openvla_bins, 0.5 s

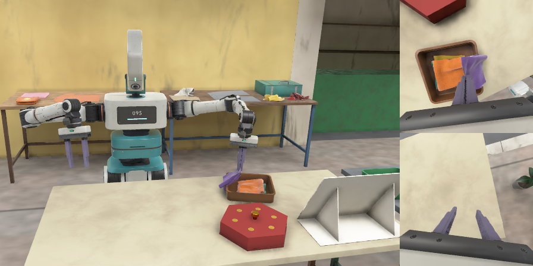R -528 138 1579, 10 99 8, -99 9 15, 59. L 194 169 1758, -9 95 31, -99 -12 7, 2. Base. Camera 1606, 4 -95 -30

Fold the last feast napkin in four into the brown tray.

128 128 128 128 128 128 118 133 129 128 128 127 130 0 128 128 128
